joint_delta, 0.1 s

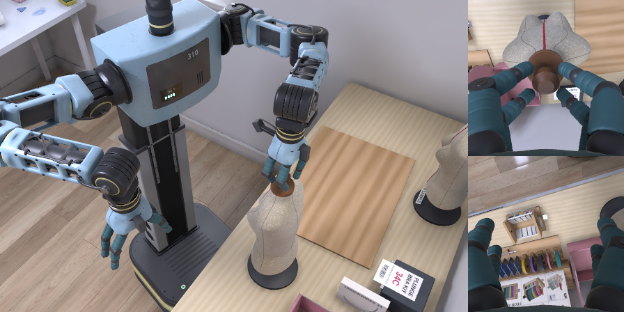R joints -23 111 31 113 110 -89 -57, 409 -347 1185, 0 0 -100, 0 100 0, 112, tips 19 -66 131, 19 66 131, -19 66 131, -19 -66 131. L joints 101 5 -82 64 97 -103 -21, 512 -10 1219, 0 0 -100, -16 99 0, 27, tips 18 21 131, 19 -22 131, -19 -22 131, -19 21 131. Torso joints 822. Base. Camera 924 -525 1996, -51 45 -74, 66 75 0

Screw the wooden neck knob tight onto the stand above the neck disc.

R499499499501498502501500 L506506489505511507895499t500501500i500500500m500500500r500500500 T501 B500500500
